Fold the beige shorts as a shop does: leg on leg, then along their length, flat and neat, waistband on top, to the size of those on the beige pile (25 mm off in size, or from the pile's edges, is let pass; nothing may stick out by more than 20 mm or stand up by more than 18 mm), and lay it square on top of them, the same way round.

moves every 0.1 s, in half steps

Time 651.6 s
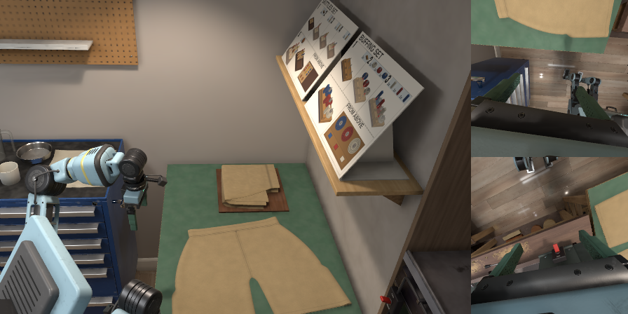C534 R455744387500600500508500600110e415719328 L428737504500600500492500400110e355708510

hold
L494508503500498503500
L487518506501496510500
L480530510501494516500
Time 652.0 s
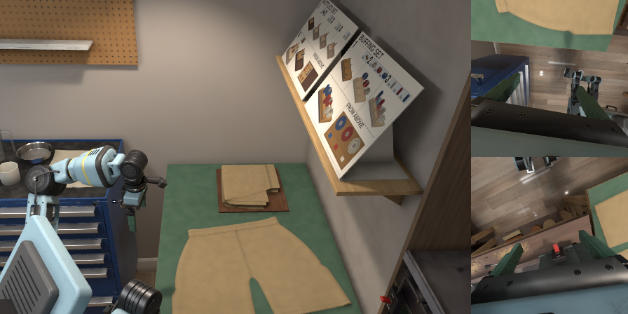C534 R455744387500600500508500600110e415719328 L426739504495600500494500400110e355708511

L473540511499492520500
L467546514500492524500
L464550517500490527500
L464550514500490527500
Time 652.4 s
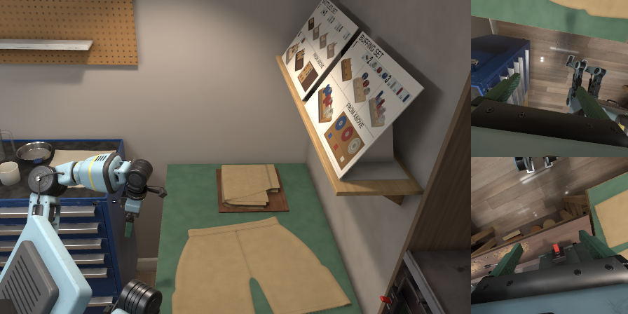C534 R455744387500600500508500600110e415719328 L419750508477597499502499400110e355710513

L467548514500492524500
L471540513500492521500
L477532510499494517500
L486520505499496511500
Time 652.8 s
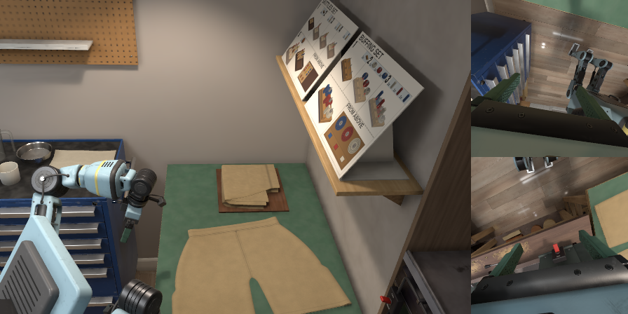C534 R455744387500600500508500600110e415719328 L413758510464593497507499400110e356712515

hold
hold
hold
hold
R500498500 L500498500
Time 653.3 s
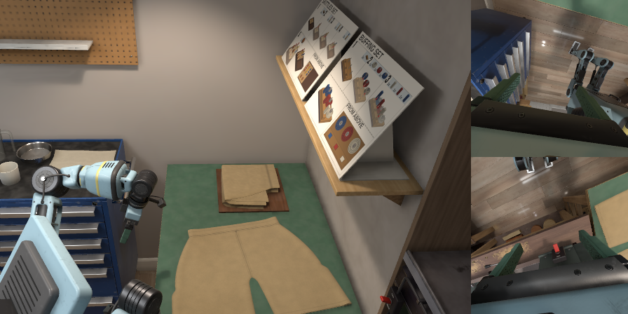C534 R455744387500600500508500600110e415719328 L413758510462593497507500400110e356712515

R499490501e504502502 L499490501e498498504
R497476500e508496503 L499476501e499494514
R499462501e507484507 L500464500501500499500e501486518
R499450501499500499500e502474511 L500454500e501478516
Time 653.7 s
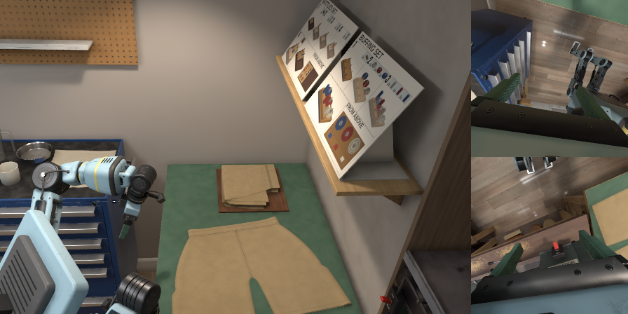C534 R454737387500600500508500600110e416717329 L413752510463593498507500400110e356711517

R500446500e496466514 L500446500e502472511
R500450500e492460510 L500450500e501466507
R500454500e491456505 L500454500499500499500e499460501
R500456500e491456505 L500456500e499456499
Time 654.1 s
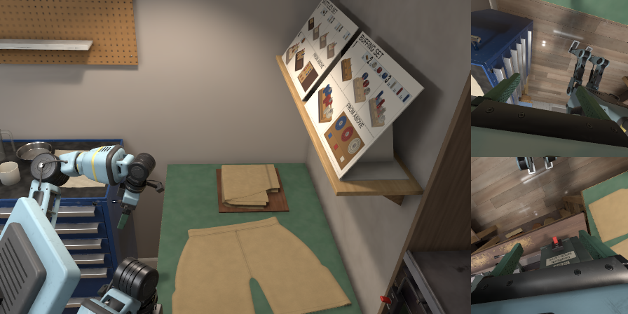C534 R454726387501600500508500600110e415709332 L413741510464593497507500400110e356703519

R500460500e493458504 L500460500e500458497
R503462500e493460504 L500462500e501460499
R503458500e493458504 L500458500e501458499
R500458500e493458504 L500458500e501456499
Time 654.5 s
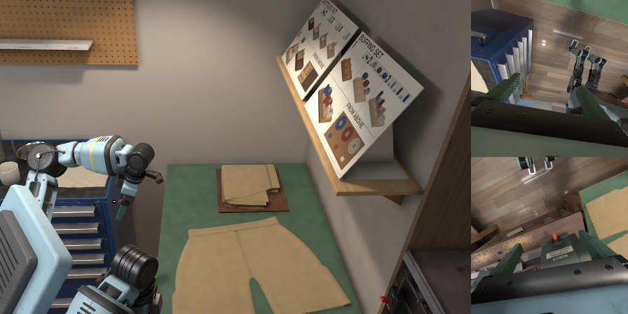C534 R454718387500600500508500600110e413700333 L413733510464593497507500400110e356694519

R500468500e496462498 L501466499501500501500e503460500
R503484500e499476496 L503480500e504470502
R504498499501500501500 L503496500
hold
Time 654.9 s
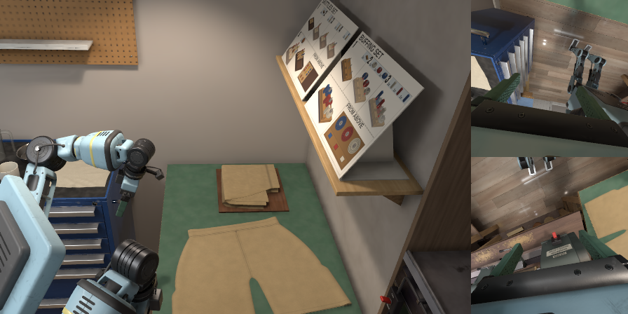C534 R455714387500600500508500600110e413694333 L413729510463593498507500400110e357687519

hold
hold
hold
L512502486499502496500e501486489
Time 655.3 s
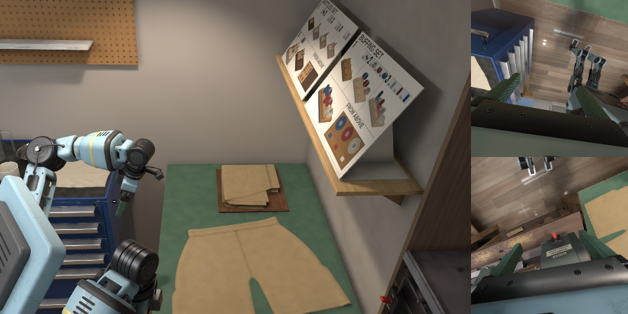C534 R455714387500600500508500600110e413694333 L413728510463593497507500400110e357688519

L525506471498504489500e502474479
L536510459499506482500e505480482
L543512453500508479500e510490491
L552514444500510476500e516500499
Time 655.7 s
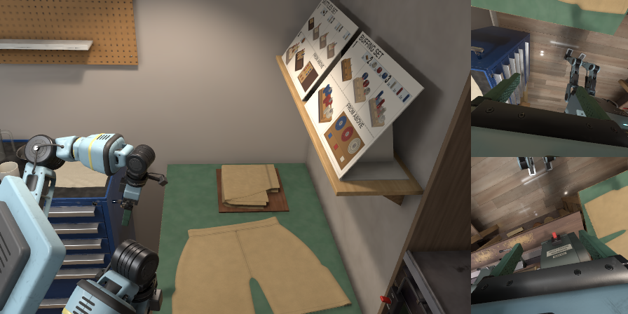C534 R455714387500600500508500600110e413694333 L422731501476597499502499400110e358684515

L557516438499510472500e518504502
L561518434497510470500
L563516432497512470500
L560514432497512470500
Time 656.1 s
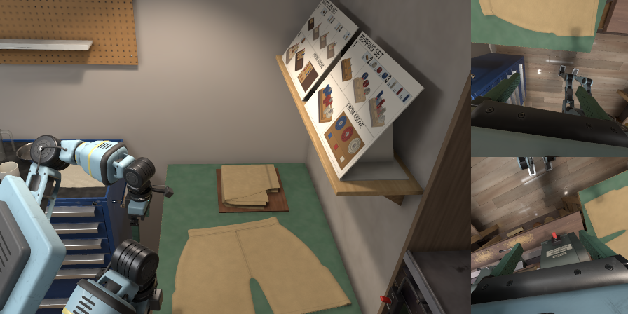C534 R455714387500600500508500600110e413694333 L435735486497600499493498400110e363683515

L558512433497512470500
L555512439497510473500
L549512447498508477500
L540508458498508480500e520500495
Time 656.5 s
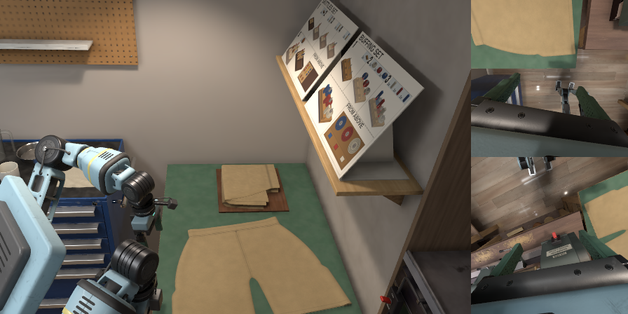C534 R455714387500600500508500600110e413694333 L446738473515599497485499401110e368681512

L530506467498506483500e514502498
L516504482e507502499
L505500493
hold
hold
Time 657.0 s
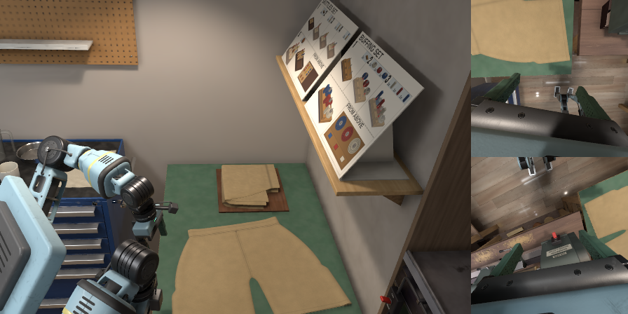C534 R455714387500600500508500600110e413694333 L449738470520598496483500401110e370682511

hold
B501502501
B503504502
B506507504
B509511506
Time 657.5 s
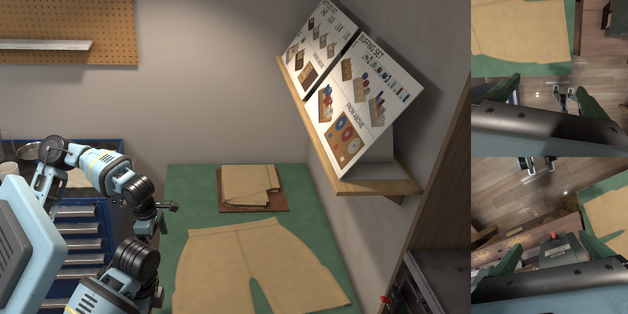C534 R456714389500600500508500600110e415694335 L450738472520598496484500401110e371682513

B511514508
B513517509
B515520511
B517522513
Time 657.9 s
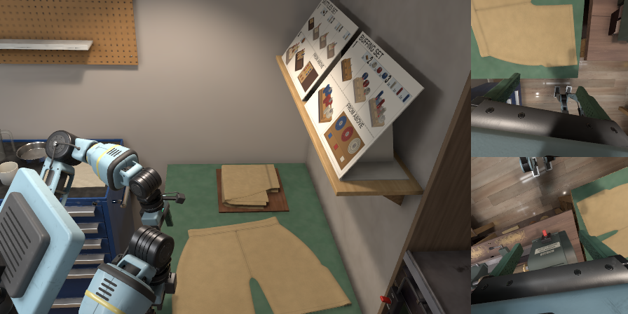C534 R462714400500600500505500600110e422694344 L453738482521598497487500401110e374682521

B518525514
B520527515
B522529516
B524532518
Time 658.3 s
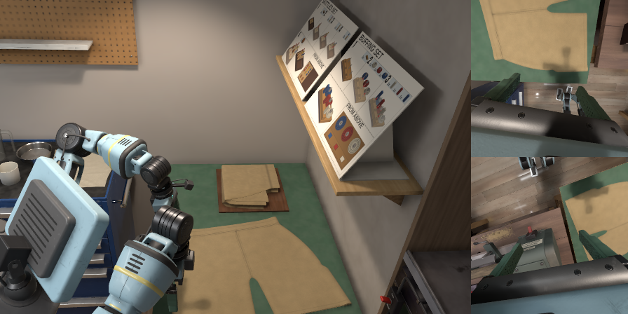C534 R471714417500600500500500600110e434694359 L459738499521598498491500400110e377682534

B525534519
B526535519
B527536520
B528538521
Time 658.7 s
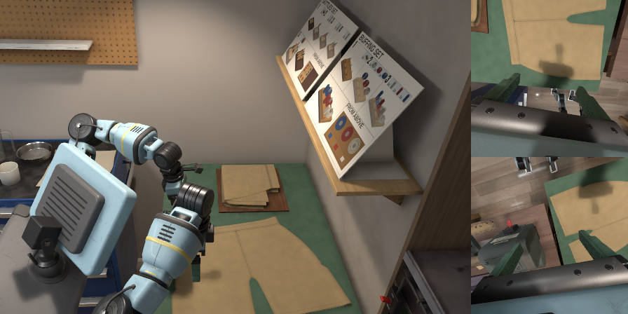C534 R482714439500600500494500600110e448694380 L465738521521598499497500400110e381682551

B529539521
B530539521
B530539522
B529540523
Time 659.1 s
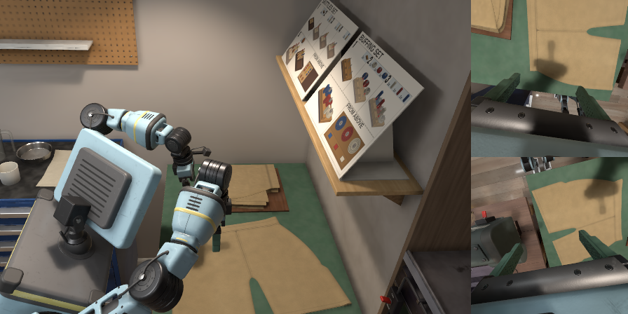C534 R493714465500600500488500599110e463694404 L470738545521598500504499400110e385682570

B529540522
B529540522
B529539521
B529538521
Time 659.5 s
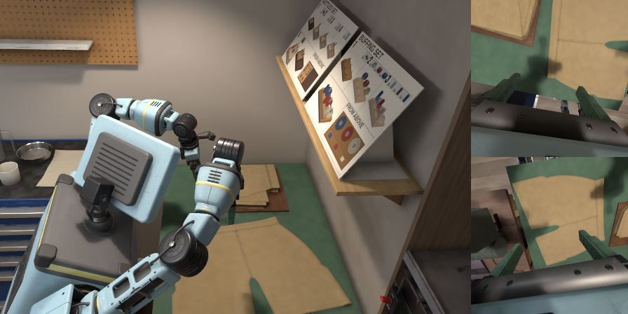C534 R500714490500600500482500598110e476694429 L473738568521598501510499400110e387682589

B528537521
B526535520
B525534519
B524532518
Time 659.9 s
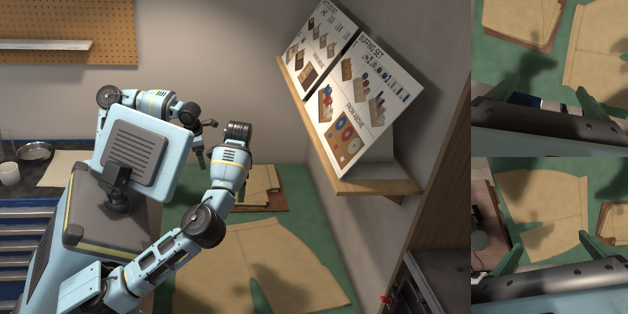C534 R508714518500600500475500597110e486694453 L475738594521598503516499401110e387682607

B523530516
B522528515
B520526514
B517524513
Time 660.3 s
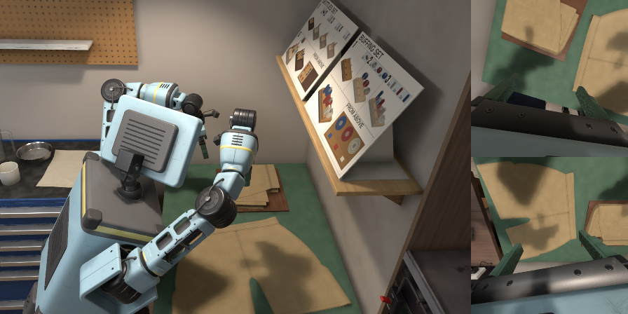C534 R512714538500600500471500596110e493694472 L476738613520598504521499402110e388682622

B515521512
B513517510
B511514508
B509512506
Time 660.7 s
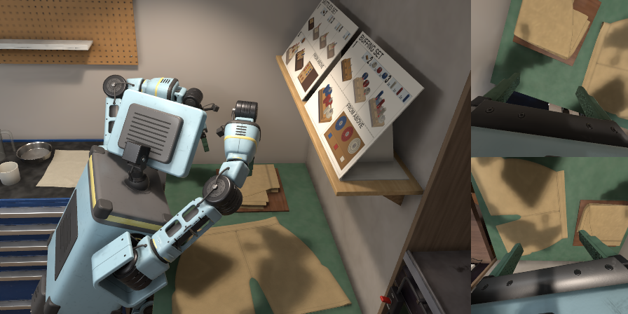C534 R514714551500600500468500595110e497694484 L475738624520598504524499403110e387682631

B507509505
B505506504
hold
hold
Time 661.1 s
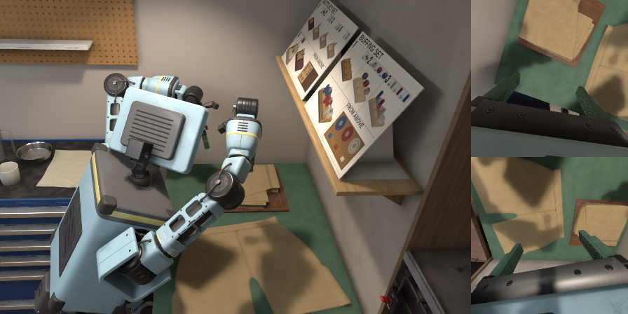C534 R514714556500600500467500594110e499694489 L475738629520598505525499403110e387682634

hold
hold
hold
hold
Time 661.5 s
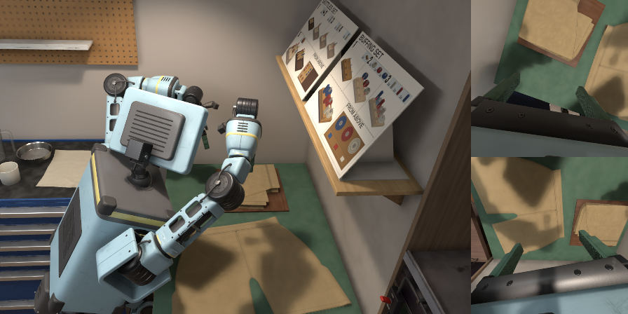C534 R514714555500600500467500594110e499694488 L475738628520598505525499403110e387682634

B494500496
B481500489
B465500480
B453501472
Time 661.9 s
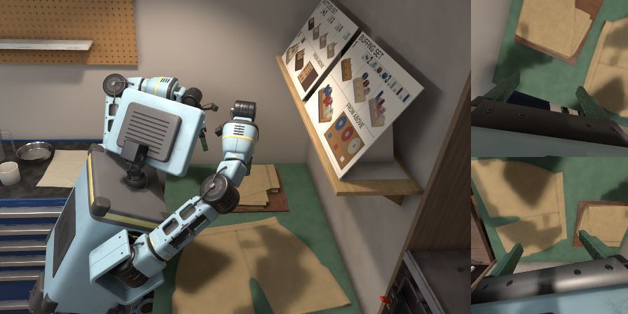C534 R510715550499600500470500595110e491694483 L473739624520598504522499402110e384682632

B446502468
B444502467
B447501469
B456501474
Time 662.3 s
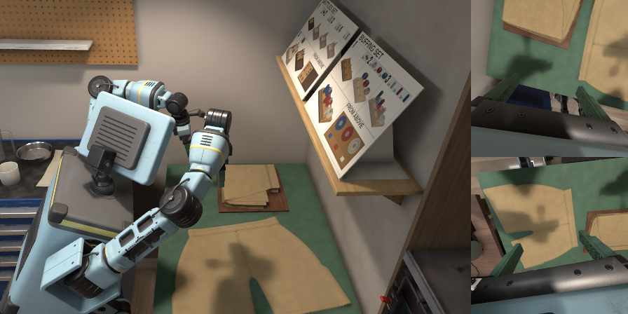C534 R489714531500600500479500598110e465694467 L459738609521598502513500401110e373682626

B469501481
B484500490
hold
hold
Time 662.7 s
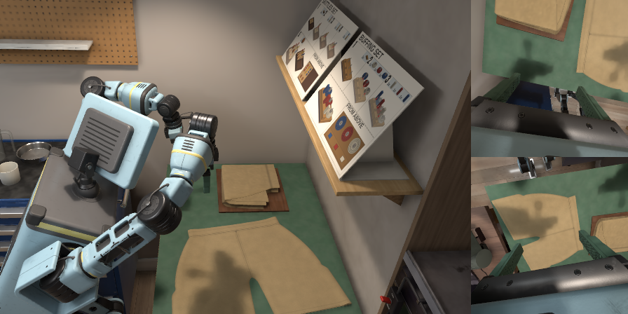C534 R481714525500600500483500598110e455694462 L454738604521598501509500400110e368682624

hold
hold
hold
hold
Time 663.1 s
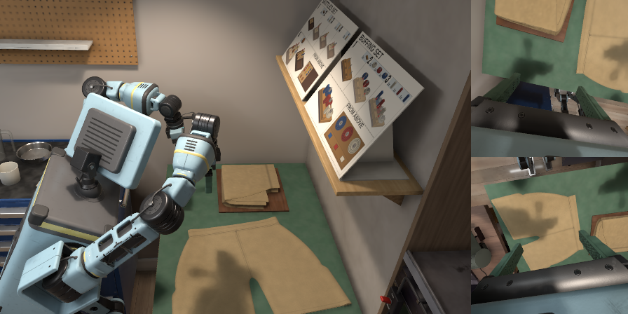C534 R482714525500600500483500598110e455694462 L455738604521598501509499400110e369682624

hold
hold
hold
hold
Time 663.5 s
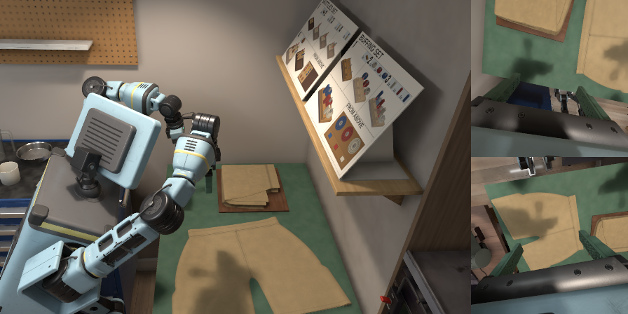C534 R482714525500600500483500598110e455694462 L455738604521598501509500400110e369682624

hold
L498500504
L497502511499500499500
L495502518497498497500e484510509
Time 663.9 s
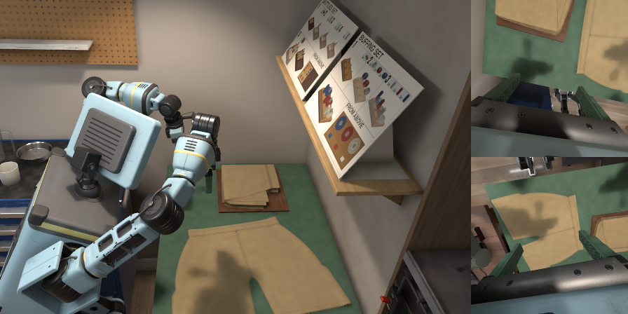C534 R482714525500600500483500598110e455694462 L455738605521598501509499400110e368683625

L493502525496498496500e480512510
L490504531495500494500e472516514
L488508535493500493500e468522518
L488512538492500491500e468528521
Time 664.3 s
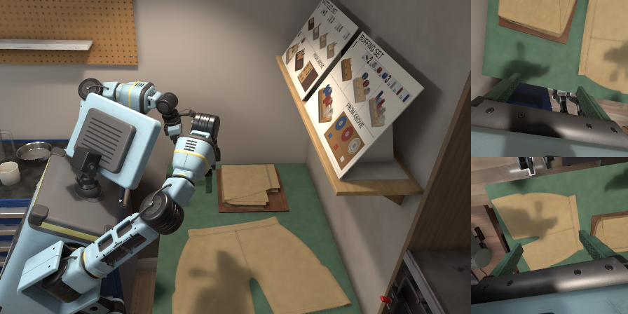C534 R482714525500600500483500598110e455694462 L453739612525597497510495401110e363686628

L485516540490500492500e465534524
L485522540489502491500e465540524
L487528539489502491500e465548527
L487534536488504489500e468554527
